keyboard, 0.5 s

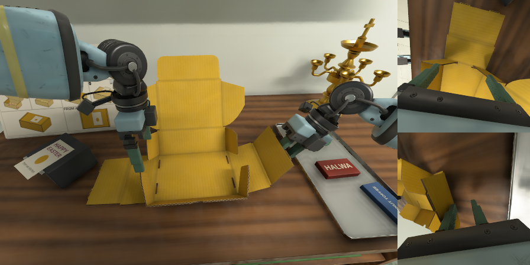R 226 373 323, -49 87 -5, 86 50 8, 35. L -138 317 296, 0 99 -10, -9 10 99, 110. Base. Head -8 41. Camera 428, 0 66 75, 100 0 0

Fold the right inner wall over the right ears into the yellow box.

L> d1 f4 i3 j1
